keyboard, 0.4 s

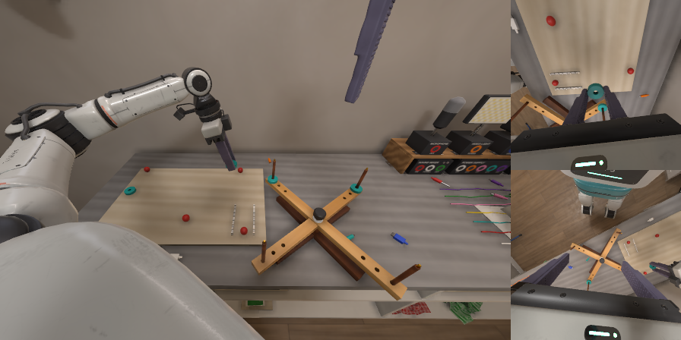R 170 54 165, 0 100 0, -81 0 58, 128. L -82 354 459, 24 97 1, -9 1 100, 39. Base. Head 36 40. Camera 528, 0 64 76, 100 0 0

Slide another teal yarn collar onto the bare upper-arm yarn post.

L> d93 r20 w1 e5 x10
